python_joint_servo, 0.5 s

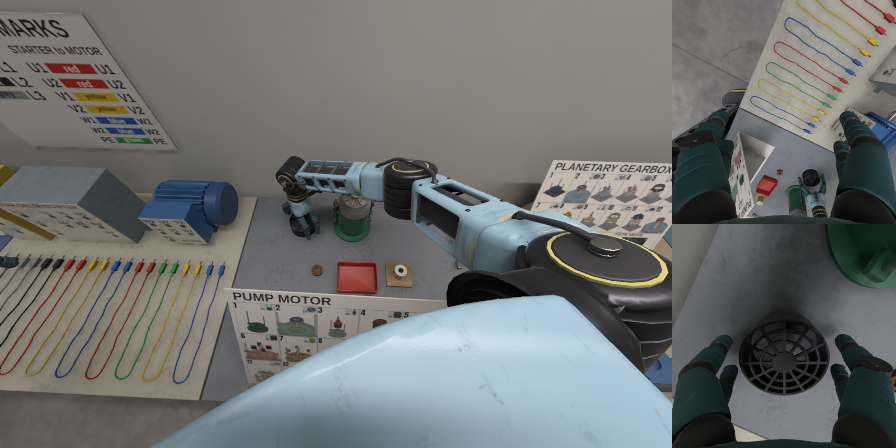R joints 62 14 -85 51 -110 72 28, 551 -116 32, 0 0 -100, -98 -20 0, 107, tips 19 -62 131, 19 61 131, -19 62 131, -19 -62 131. L joints 136 83 -123 113 -80 100 29, 399 384 353, 0 0 -100, 100 0 0, 112, tips 19 66 131, 19 -66 131, -19 -66 131, -19 66 131. Torso joints 848. Base. Head -26 57. Camera 117 -28 684, 48 -24 -84, -43 -90 0
right.servo_j([1.078, 0.250, -1.480, 0.895, -1.928, 1.249, 0.483])
right.gripper.move(0.107)
right.move_thumb(0.019, -0.062, 0.131)
right.move_index(0.019, 0.061, 0.131)
right.move_middle(-0.019, 0.062, 0.131)
right.move_ring(-0.019, -0.062, 0.131)
left.servo_j([2.379, 1.441, -2.146, 1.969, -1.394, 1.745, 0.514])
left.gripper.move(0.112)
left.move_thumb(0.019, 0.066, 0.131)
left.move_index(0.019, -0.066, 0.131)
left.move_middle(-0.019, -0.066, 0.131)
left.move_ring(-0.019, 0.066, 0.131)
torso.move(0.848)
base.move(0.000, 0.000, 0.000)
head.move(-0.450, 1.000)

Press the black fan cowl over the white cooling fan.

right.servo_j([1.078, 0.253, -1.480, 0.900, -1.928, 1.249, 0.485])
right.gripper.move(0.095)
right.move_thumb(0.019, -0.055, 0.132)
right.move_index(0.019, 0.055, 0.132)
right.move_middle(-0.019, 0.055, 0.131)
right.move_ring(-0.019, -0.053, 0.131)
head.move(-0.447, 1.000)
